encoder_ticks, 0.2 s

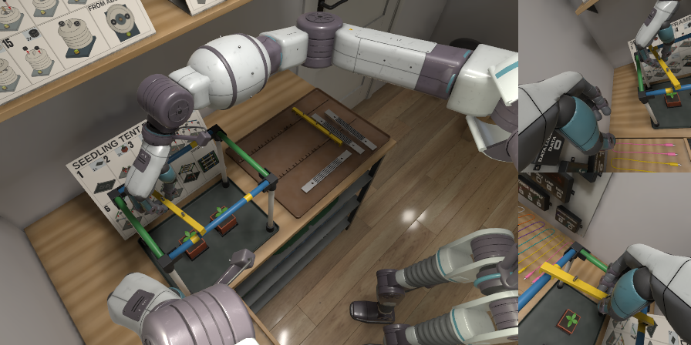R joints 95 37 -75 88 84 -67 -1, 785 -71 326, -7 -5 -100, 63 77 -9, 7, tips 19 44 153, 32 71 154, 11 72 154. L joints 142 53 -123 112 85 -50 41, 698 200 437, 0 0 -100, -94 34 0, 36, tips 21 -30 154, 34 -86 155, 9 -86 154. Torso joints 535. Base. Camera 532 303 1003, 4 -57 -82, -100 -6 -1
3129,2466,1197,3045,3002,1284,2035,7,19,44,153,32,71,154,11,72,154,3659,2651,646,3319,3019,1478,2516,36,21,-30,154,34,-86,155,9,-86,154,535,0,0,2048

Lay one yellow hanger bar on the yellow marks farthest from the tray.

3124,2465,1196,3044,2999,1288,2034,0,22,78,138,30,55,147,8,53,144,3659,2651,646,3319,3019,1478,2516,36,21,-29,154,34,-87,155,8,-86,154,535,0,0,2048
